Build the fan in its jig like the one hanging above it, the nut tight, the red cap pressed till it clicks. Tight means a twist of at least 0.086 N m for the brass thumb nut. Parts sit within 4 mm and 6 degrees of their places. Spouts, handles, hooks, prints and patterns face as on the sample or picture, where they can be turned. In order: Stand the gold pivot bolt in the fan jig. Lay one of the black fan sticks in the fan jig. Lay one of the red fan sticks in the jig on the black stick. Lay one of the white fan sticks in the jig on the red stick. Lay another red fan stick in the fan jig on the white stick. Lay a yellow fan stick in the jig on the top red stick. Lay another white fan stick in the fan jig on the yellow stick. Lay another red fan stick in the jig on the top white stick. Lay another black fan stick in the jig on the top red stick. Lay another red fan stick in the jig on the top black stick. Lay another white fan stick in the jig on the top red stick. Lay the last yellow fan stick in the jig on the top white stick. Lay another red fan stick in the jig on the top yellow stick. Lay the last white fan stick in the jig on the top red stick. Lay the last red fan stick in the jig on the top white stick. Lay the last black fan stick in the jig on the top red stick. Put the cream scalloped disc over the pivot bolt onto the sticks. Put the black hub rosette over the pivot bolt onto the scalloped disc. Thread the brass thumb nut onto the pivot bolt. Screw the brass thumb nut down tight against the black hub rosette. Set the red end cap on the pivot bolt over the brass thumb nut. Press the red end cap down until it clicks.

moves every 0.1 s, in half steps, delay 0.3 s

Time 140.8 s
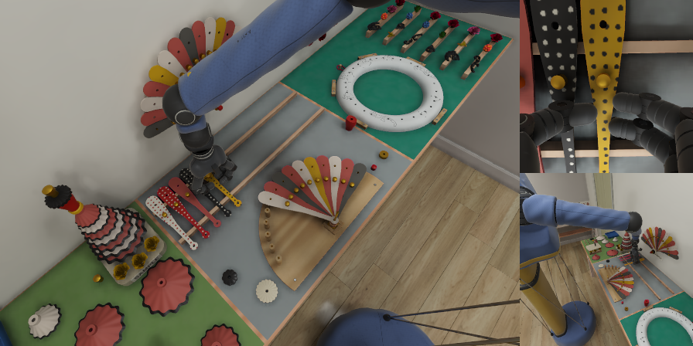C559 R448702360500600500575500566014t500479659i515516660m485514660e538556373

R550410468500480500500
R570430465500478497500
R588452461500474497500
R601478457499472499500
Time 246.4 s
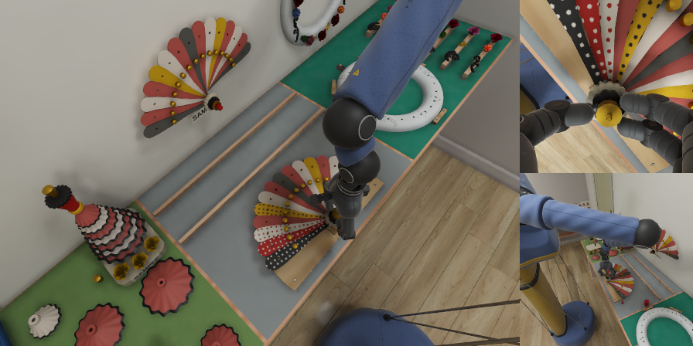C559 R536686322500600500488500599026t500475658i515524660m485523660e590548400

R500496497i500495500m500495500
R500496497500506500500t500499500i500495500m500495500
R500498497500540500500i500499500m500499500
R500498497500576500500t500501498i500498499m500499499e516510502
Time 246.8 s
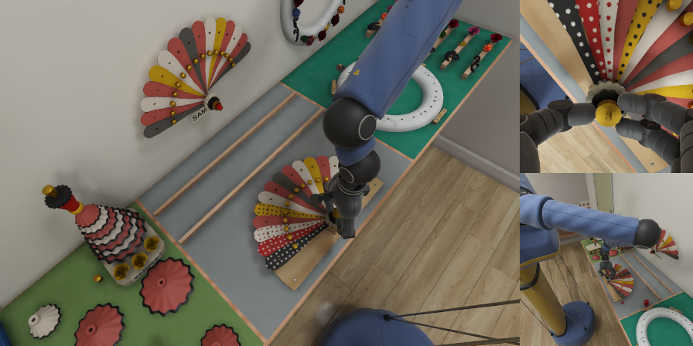C559 R536686322500600500488500599020t500478659i515520660m485520660e590548400

R499498496500596500500t500505497i500498498m500498498
R497498497500602500500t500506497i500497498m500497498
R499498499501604501500
R497496500501604501500t500505498i500496498m500496498e523518500
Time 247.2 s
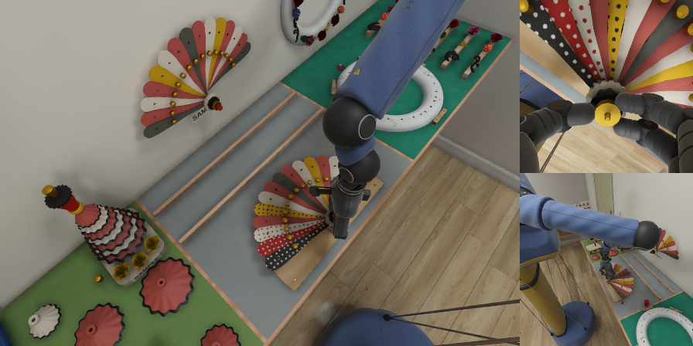C559 R536686322500600500524500597019t500477659i515519660m485519660e591549400

R499496499500584500500
R499496499500558500500
R500498497500540500500i500495498
R500498497501534501500
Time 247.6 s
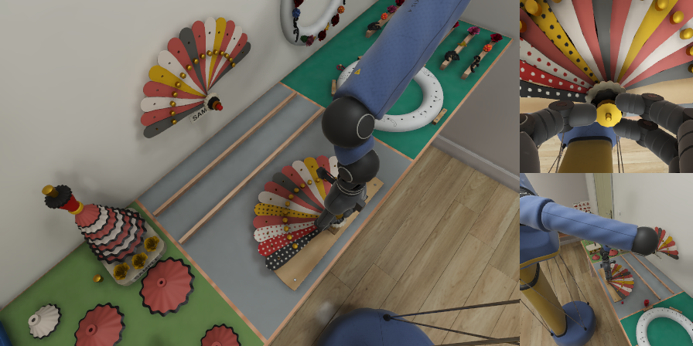C559 R536686322500600500583500556017t500479658i515518660m485518660e595553400

R499496499501534501500
R499496499500534500500
R500496497500542500500e510502501
R501498499500566500500
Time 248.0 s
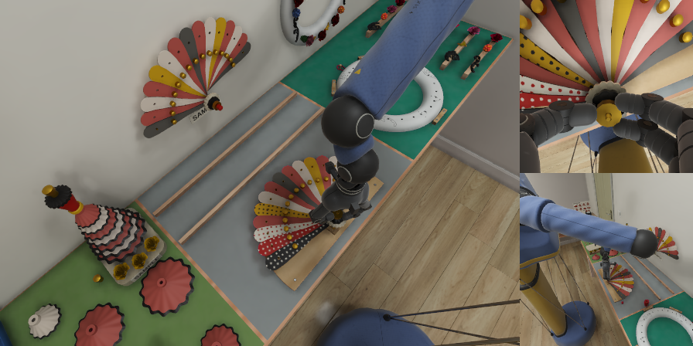C559 R536686322500600500596500529017t500479658i515518660m485518659e597555400

R500498500500590500500
R501498499500602500500e521516499
R501496499500602500500
R501496499501602501500
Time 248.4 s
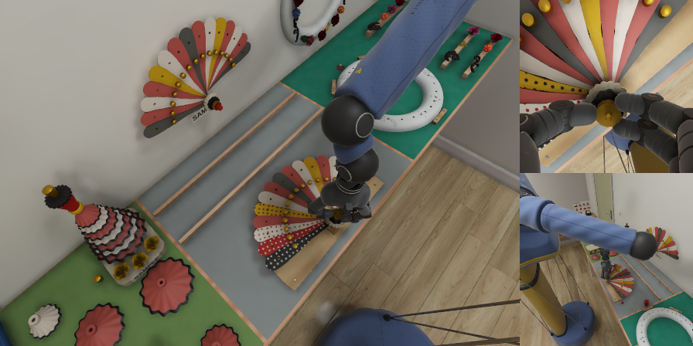C559 R536686323500600500599500489017t500479658i515518660m485518659e598557399

R501498499501600501500e521516499
R501498499500598500500
R501496499500600500500
R503496497500598500500e520514497
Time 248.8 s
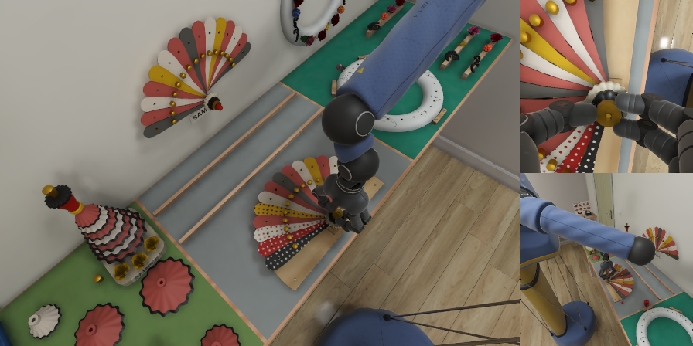C559 R536686323500600500566500425016t500479658i515518660m485518659e602561399

R500496497501598501500
R500498497500598500500
R501498496500598500500e518514499
R503496497500598500500
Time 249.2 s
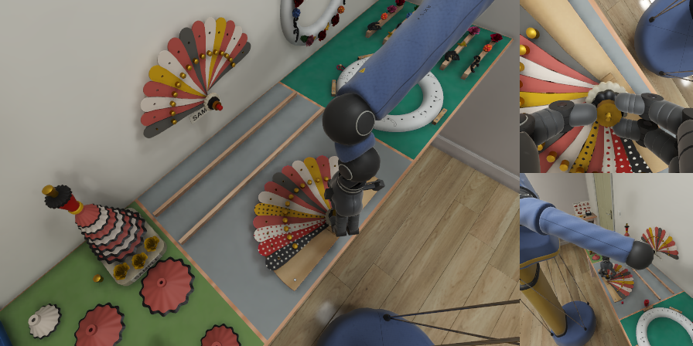C559 R536686323500600500501500400017t500479658i515518660m485518659e605564398

R501496496501600501500e516512499
R501498496501600501500
R503498494500598500500
R501496496500598500500e516510499
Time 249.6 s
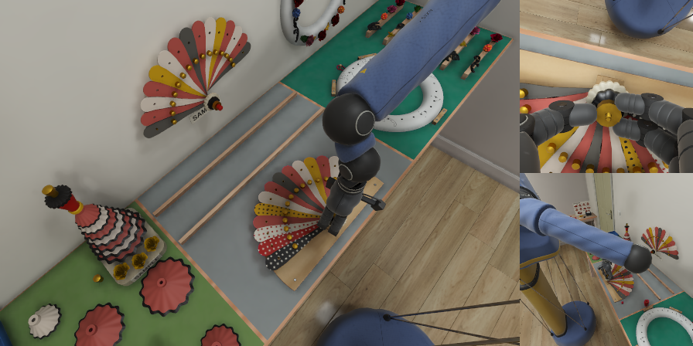C559 R536686323500600500435500424017t500479658i515518660m485518659e607567397

R501496496500598500500
R500498494501598501500
R500498494501582501500e513510499
R500496497500556500500
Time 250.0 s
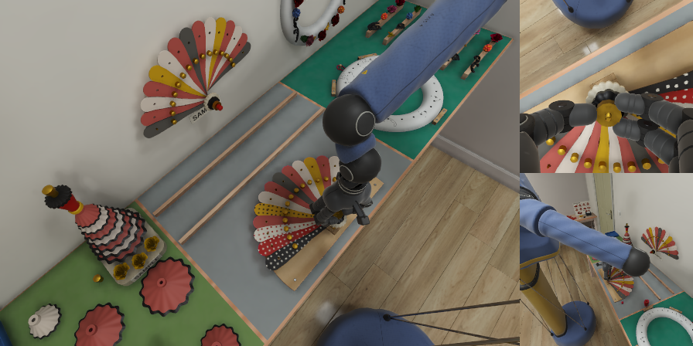C559 R537686323500600500401500485017t500479658i515518660m485518659e609570396

R500496497500540500500
R500496497500534500500
R500496497500532500500
R500498497500532500500
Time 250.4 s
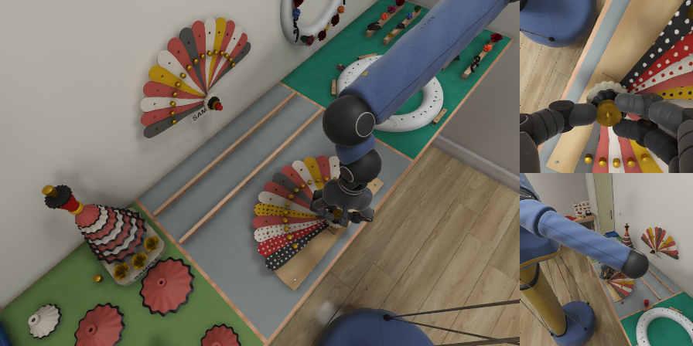C559 R537686322500600500407500536016t500479658i515518660m485518659e610573395

R499498496501530501500
R500496497501518501500
hold
R500496497
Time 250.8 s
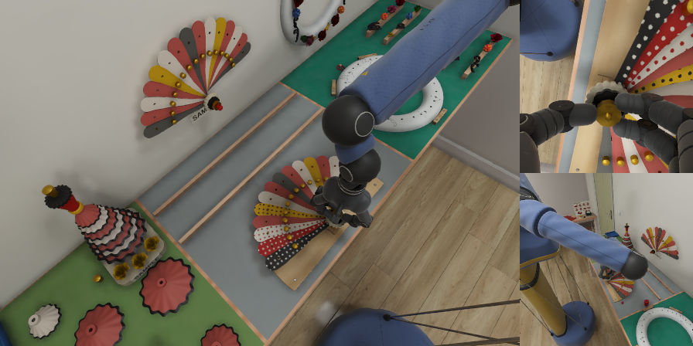C559 R537686322500600500418500557016t500479658i515518660m485518659e611574395

R500496497500500500500
Rt500503499i500496498m500497499
Rt500501500i500499500m500499500
Rt500499500i500501500m500501500
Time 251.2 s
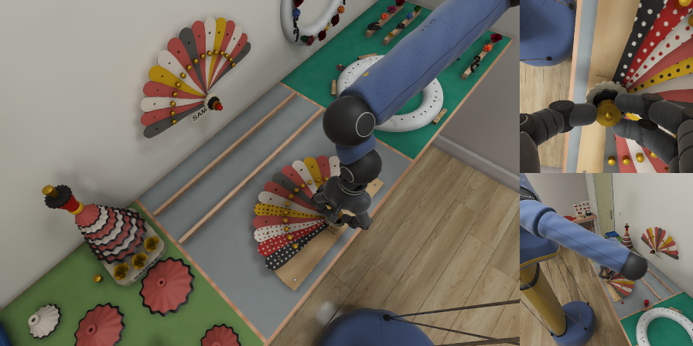C559 R537686322500600500421500562016t500479658i515518660m485518659e611575395

Rt500498500i500502500m500502500
R500498497t500497500i500503500m500504500
Rt500497499i500503499
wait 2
R500498497500494500500i500502500
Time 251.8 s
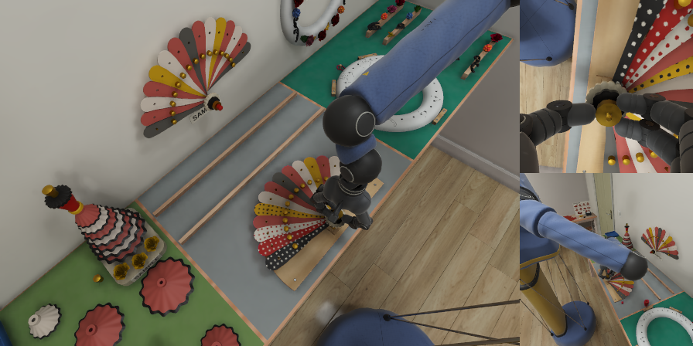C559 R536686322500600500421500562022t500476658i515521660m485521660e611574395

R500498497500460500500t500500501m500501500e500486506
R501498499501422499500
R500496500501404499500
R501498499500400500500
